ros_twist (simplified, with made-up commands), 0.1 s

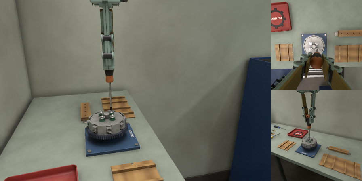R 795 -37 269, 1 0 -100, 50 -87 1, 31. Base. Camera 429 524 395, 41 -85 -32, -90 -44 0

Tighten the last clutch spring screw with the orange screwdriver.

twist: {linear: {x: 0.000, y: 0.000, z: 0.000}, angular: {x: -0.01, y: -0.01, z: -1.52}}
gripper: {position: 0.021}
cmd_vel: {linear: {x: 0.000, y: 0.000}, angular: {z: 0.00}}
